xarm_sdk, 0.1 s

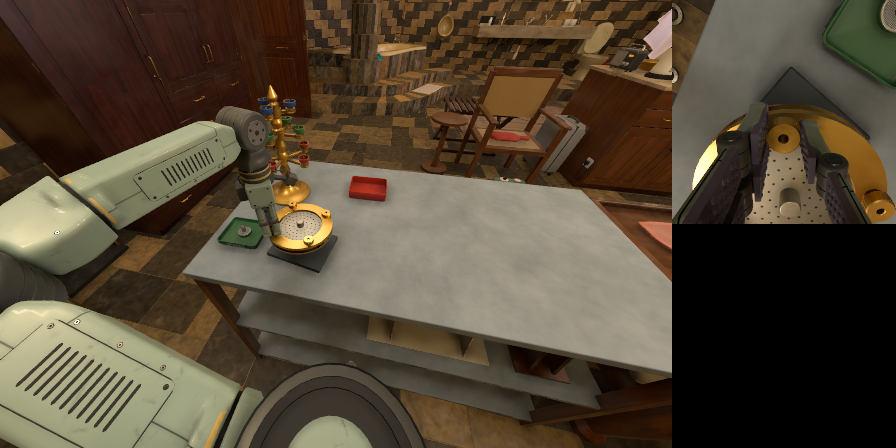R 662 141 120, 0 0 -100, 96 26 0, 23. Base. Head -3 44. Camera 238 -5 525, 72 -4 -69, -5 -100 0
arm.set_servo_cartesian([661.7, 141.2, 120.1, -179.8, 0.2, 105.4])
arm.set_gripper_position(159)
base.move(0.0, 0.0, 0.0)
head.move(-3.1, 43.9)

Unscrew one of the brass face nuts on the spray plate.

arm.set_servo_cartesian([660.7, 141.8, 120.1, -179.8, 0.2, 135.3])
arm.set_gripper_position(0)
head.move(-3.2, 43.9)
